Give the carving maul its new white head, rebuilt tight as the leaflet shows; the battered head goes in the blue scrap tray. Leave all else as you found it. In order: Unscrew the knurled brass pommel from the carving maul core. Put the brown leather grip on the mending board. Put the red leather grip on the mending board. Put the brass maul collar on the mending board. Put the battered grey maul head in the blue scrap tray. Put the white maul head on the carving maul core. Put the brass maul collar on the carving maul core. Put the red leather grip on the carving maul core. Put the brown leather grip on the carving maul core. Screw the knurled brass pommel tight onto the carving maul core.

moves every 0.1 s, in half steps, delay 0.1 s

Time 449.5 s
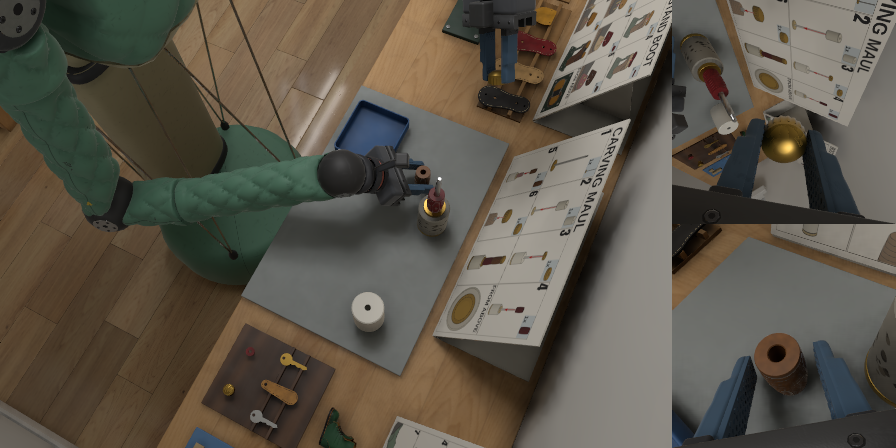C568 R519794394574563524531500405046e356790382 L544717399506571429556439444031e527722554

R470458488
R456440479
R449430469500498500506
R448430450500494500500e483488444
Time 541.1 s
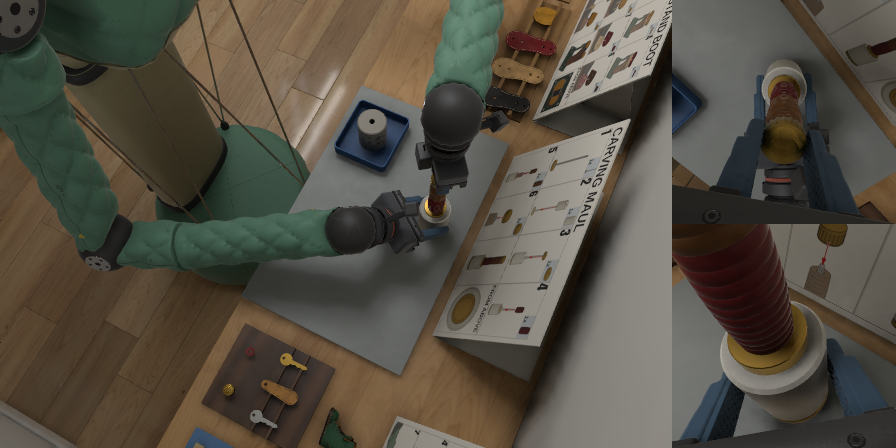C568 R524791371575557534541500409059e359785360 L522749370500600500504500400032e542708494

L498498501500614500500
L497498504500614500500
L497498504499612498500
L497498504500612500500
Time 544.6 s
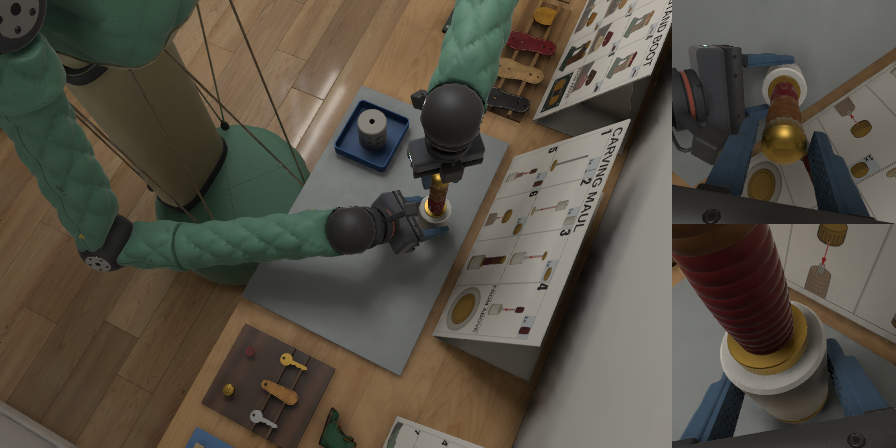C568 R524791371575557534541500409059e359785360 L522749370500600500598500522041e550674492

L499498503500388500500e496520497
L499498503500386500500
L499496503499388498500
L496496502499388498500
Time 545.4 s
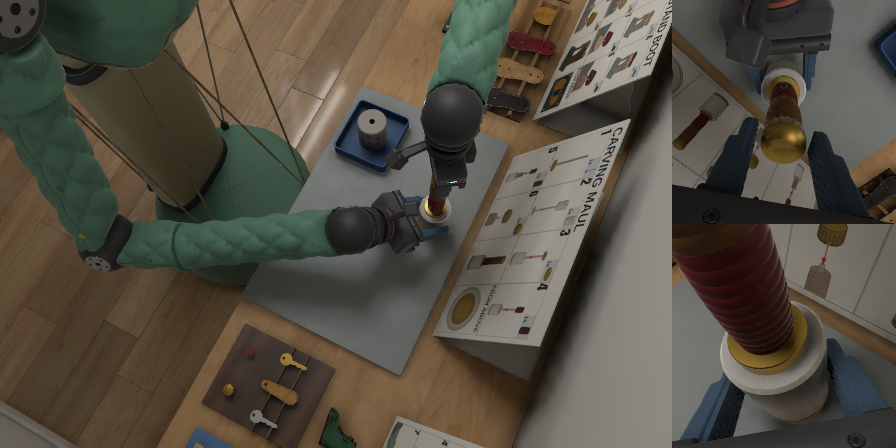C568 R524791371575557534541500409059e359785360 L522749370500600500478500598041e549683493

L498496501500386500500
L498496501499388498500
L497498504500390500500
L497498504500388500500
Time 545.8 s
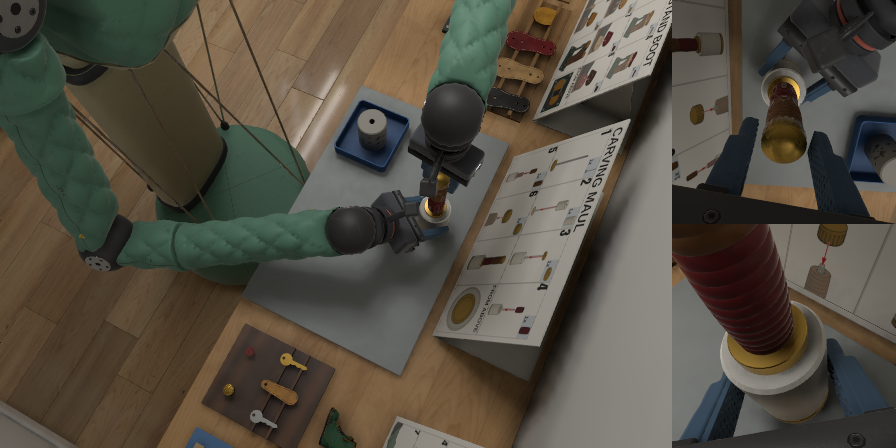C568 R524791371575557534541500409059e359785360 L522749370500600500414500550041e548688494

L499498503500388500500
L498498501500388500500
L498496501500388500500
L499498503500390500500
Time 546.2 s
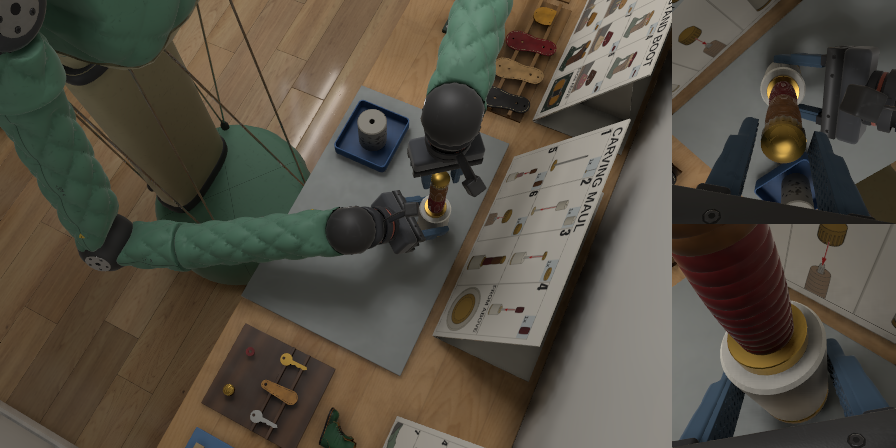C568 R524791371575557534541500409059e359785360 L522749370500600500405500470041e546695494

L499496503499388498500
L497498504502388499500
L498498501500386500500e488532493
L499498503500388500500
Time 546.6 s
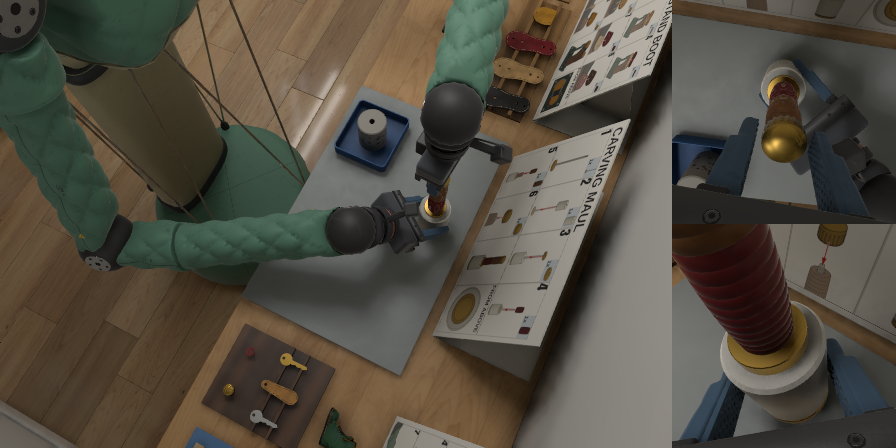C568 R524791371575557534541500409059e359785360 L522749370500600500456500410041e544702494

L499496503500388500500
L497498504500386500500
L496498502500386500500
L498498501502396499500
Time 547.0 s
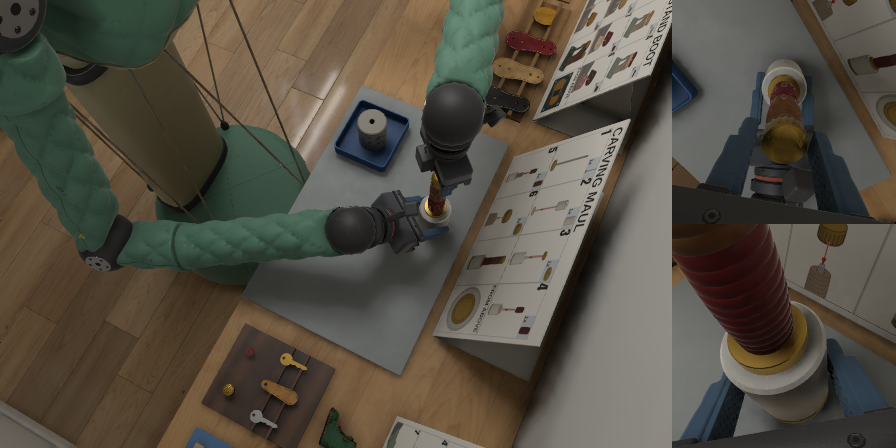C568 R524791371575557534541500409059e359785360 L522749371500600500537500407041e541710494

L498498501500434500500
hold
hold
L499496503502500499460
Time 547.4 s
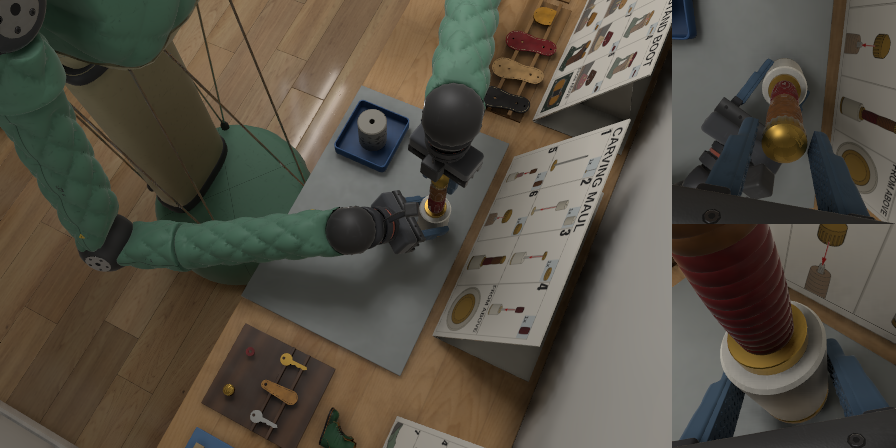C568 R524791371575557534541500409059e359785360 L522749370500600500577500437041e538715494

hold
hold
hold
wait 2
L497498504500544500500
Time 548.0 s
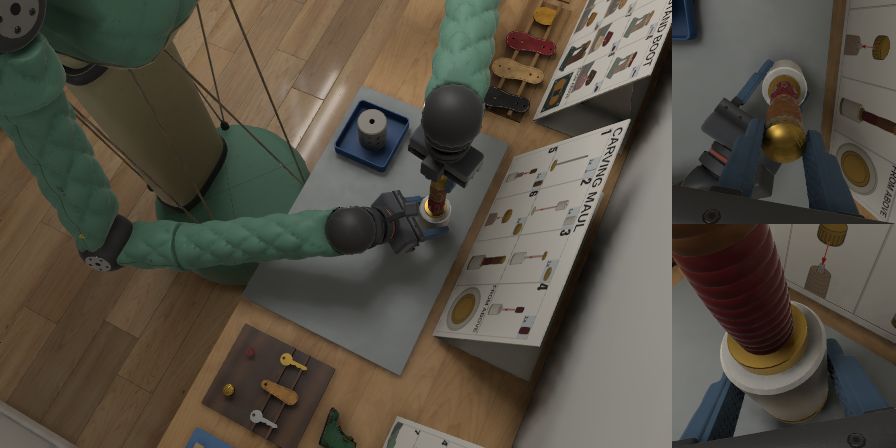C568 R524791371575557534541500409059e359785360 L522749370500600500577500437031e538715493

L497498504500588500500
L499500503500606500500
L499500503500610500500
L499500503500606500500
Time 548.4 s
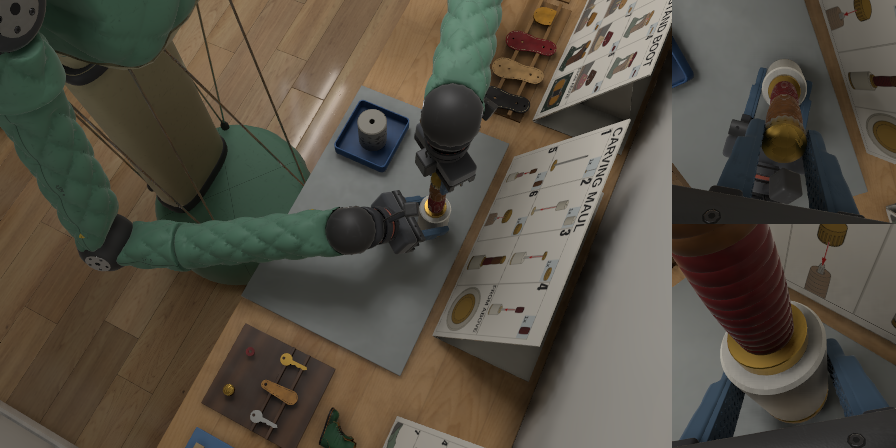C568 R524791371575557534541500409059e359785360 L522749370500600500536500407031e541709494

L499498503500608500500
L499498503500608500500
L499498503500610500500
L499498503500610500500
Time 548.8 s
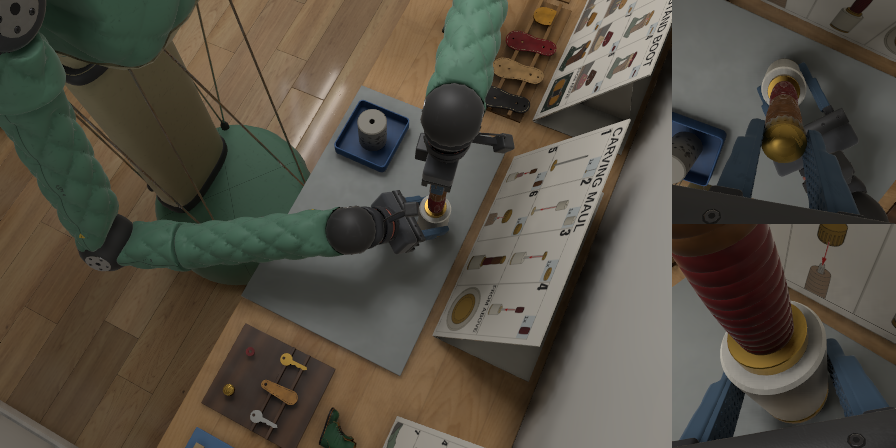C568 R524791371575557534541500409059e359785360 L522749370500600500461500408031e544702494

L499498503500608500500
L499498503500608500500
L497498504500608500500
L498498501500606500500
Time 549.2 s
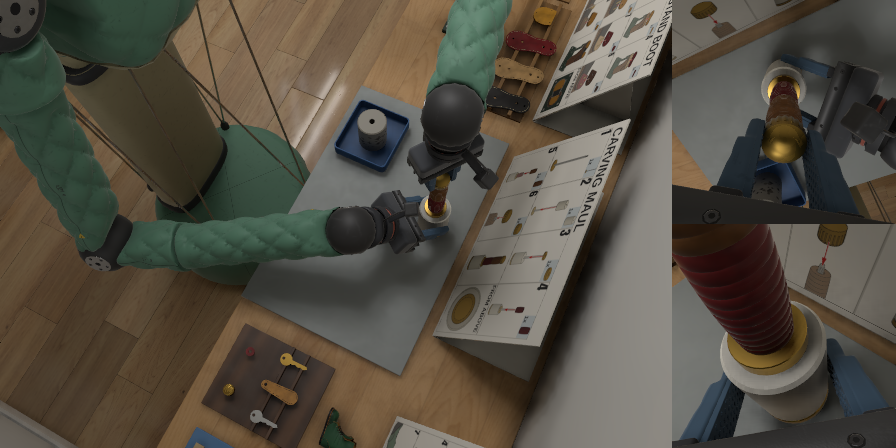C568 R524791371575557534541500409059e359785360 L522749370500600500406500465031e546694494

L498498501500608500500
L498498501500606500500
L497498504498606501500
L497498504500610500500
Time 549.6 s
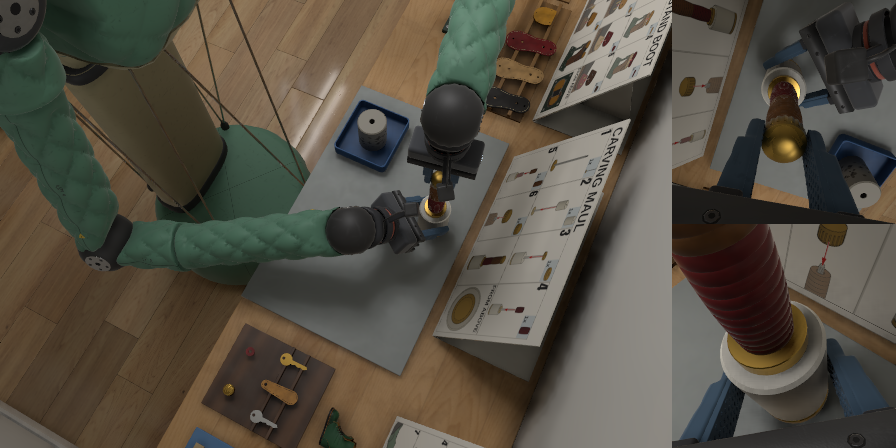C568 R524791371575557534541501409059e359785360 L522749370500600500408500540031e548688493

L497498504500604500500
L498498501500582500500
L498498501500562500500
L498498501500550500500
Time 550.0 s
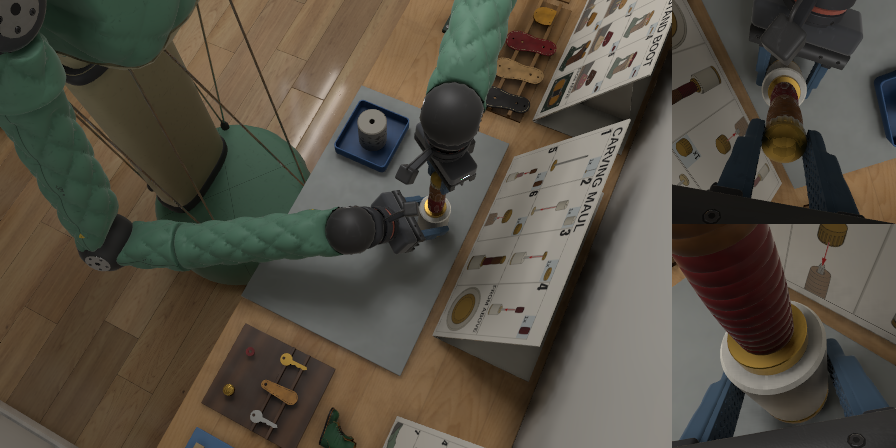C568 R524791371575557534541500409059e359785360 L522749370500600500458500591031e549684493

L497498504500548500500
L497498504500550500500
L497498504500546500500
L499498503500530500500
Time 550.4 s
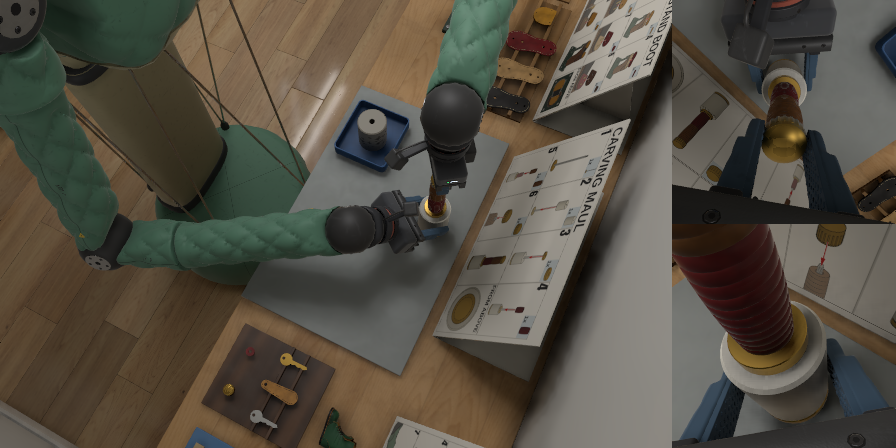C568 R524791371575557533540500408059e359785361 L522749370500600500493500600031e549682493

hold
hold
hold
R499496503500498500521 L497498504500502500519
hold
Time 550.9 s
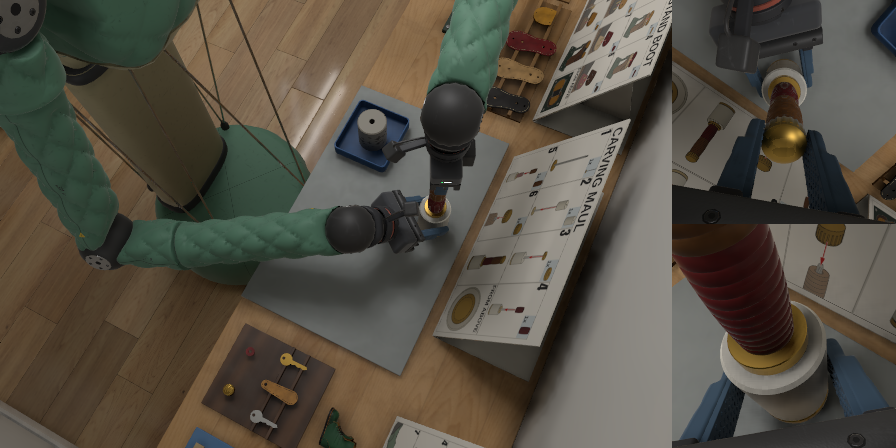C568 R524791371575557533540500408059e359785361 L522749370500600500505500600031e550681493

hold
hold
hold
hold
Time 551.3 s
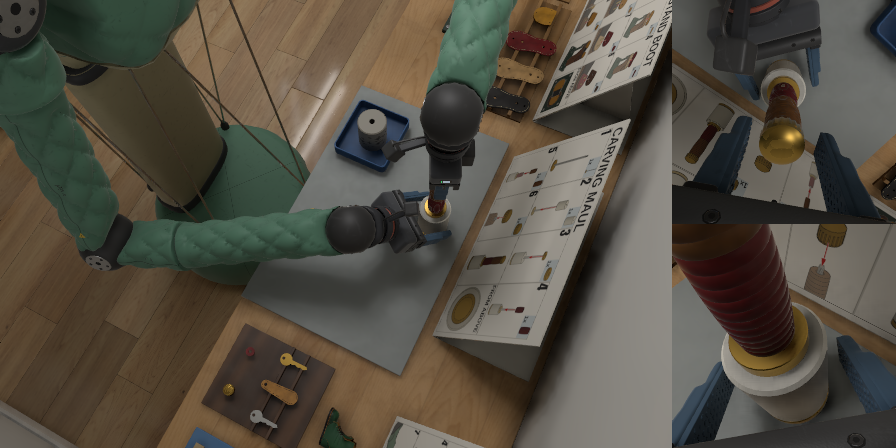C568 R524790371575557534541500409080e359785360 L522749371500600500505500600050e550681493

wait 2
R485486496500500500503 L498474501
R470470488500500500507 L498450501498500501505
R450454480 L500434504490500503500
R439444476500500500504 L500436509479500503512
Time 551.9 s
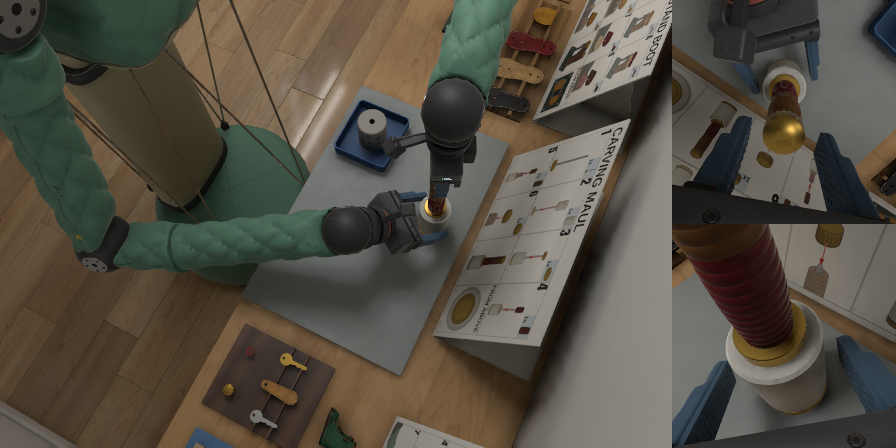C568 R521788370575557534541500409087e356784359 L522744370500600499506501600050e550679493

R437442477 L499448512470500506500
R441444476500500500503 L503462514466500508506
R448450481 L505468515464500509500
R461458484e479488479 L504470513464500509507
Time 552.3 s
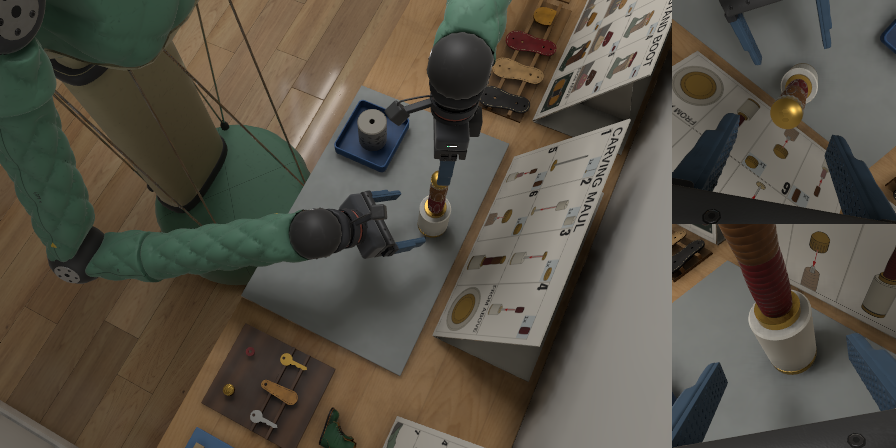C568 R508776365575557533540500409094e346781352 L522734372496598480505520598068e551679506

R470472488e487492487 L503470514462502510500
R480480492e495494489 L501468515462502510505
R490490498e504498494 L500468513466500508500
R496494502e509500496 L499474512474500506500
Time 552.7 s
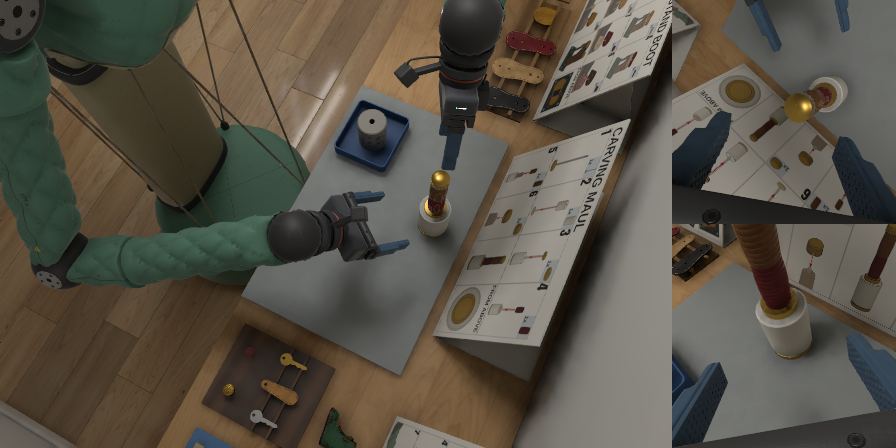C568 R502770361575557534540501409094e341779349 L523727375489589455504545589080e549685524

Re510502497 L499486507484500504500
hold
hold
hold
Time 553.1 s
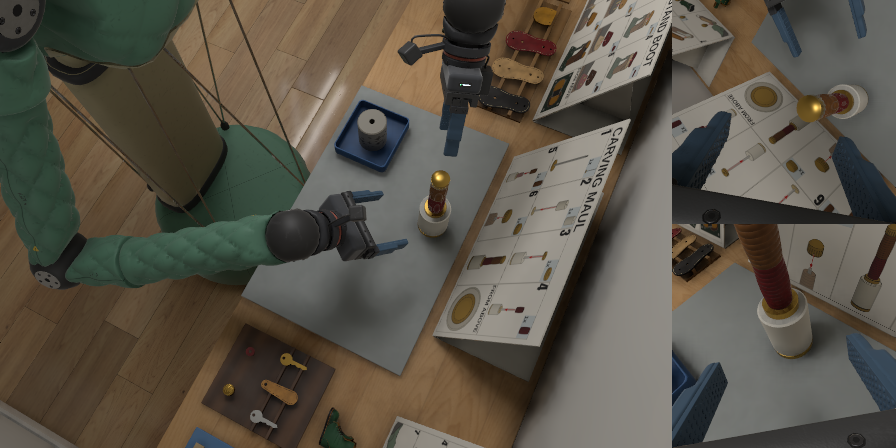C568 R501770362575557534540501409094e340779349 L523724376487582444502557582080e547688531

hold
hold
R497496499 L496498502
hold
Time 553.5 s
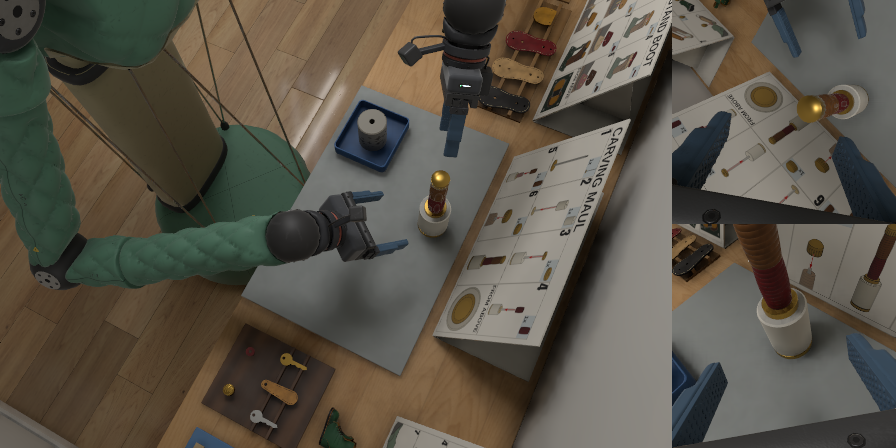C568 R501770362575557534541501409094e340779349 L523724376487582444502557582080e547688531

hold
hold
hold
hold
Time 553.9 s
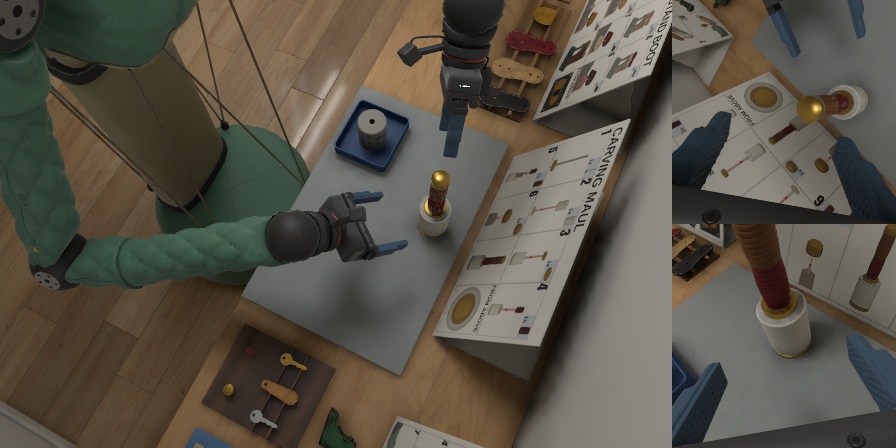C568 R501770361575557534541501409094e340779349 L523724376487582444502557582080e547688531

hold
hold
hold
hold
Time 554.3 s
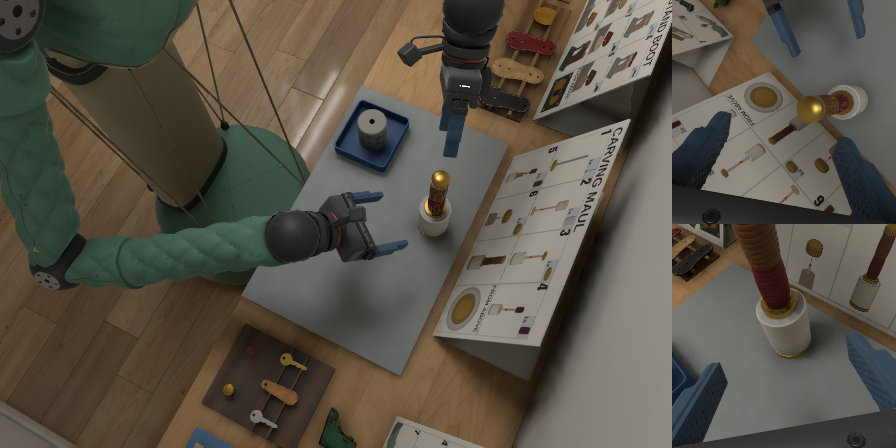C568 R501770361575557534541501409094e340779349 L523724376487582444502557582080e547688531

done
